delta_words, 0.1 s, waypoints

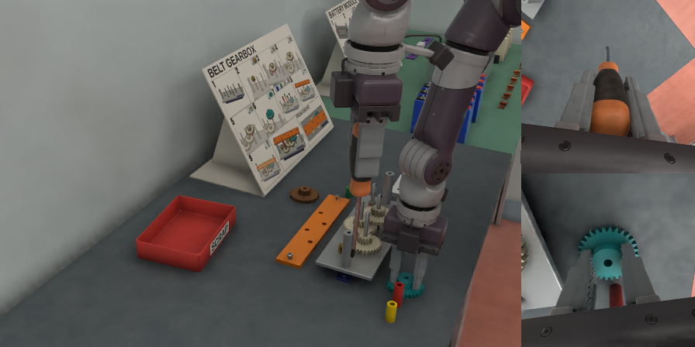R 265 667 877, -1 100 -1, 90 0 -45, 29. L 137 360 713, 1 100 0, 10 0 -100, 30. Base. Camera 1541, 1 47 88, 100 -2 0

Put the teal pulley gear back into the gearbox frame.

R up 10 tipaway 0 close 29 L right 0 close 9 B500500500
